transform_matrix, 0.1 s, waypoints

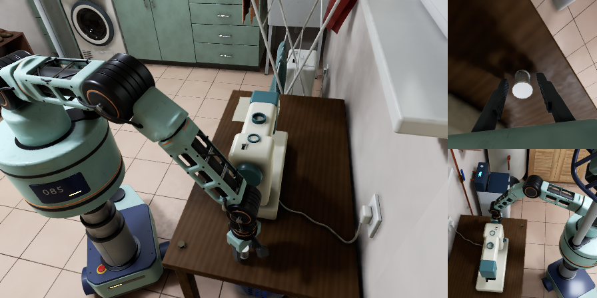R 473 473 16, 0 0 -100, 47 -88 0, 48. Camera 874 324 829, -71 19 -68, 31 95 -5
matrix: 0.884 0.468 -0.002 0.473 0.468 -0.884 -0.004 0.473 -0.003 0.002 -1.000 0.016; gripper: 0.048

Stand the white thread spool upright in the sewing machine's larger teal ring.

matrix: 0.886 0.464 0.003 0.473 0.464 -0.886 -0.005 0.473 0.000 0.006 -1.000 0.016; gripper: 0.008
